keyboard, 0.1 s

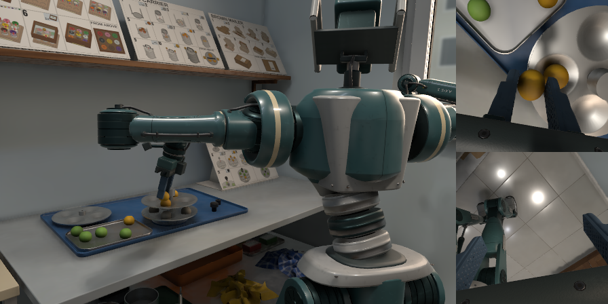R 602 148 1190, 0 100 0, 97 0 26, 110. L -195 295 1060, -25 97 6, 23 0 97, 30. Base. Camera 419, 0 15 99, 100 -2 0

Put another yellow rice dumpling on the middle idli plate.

L> d15 r3 w23 x1
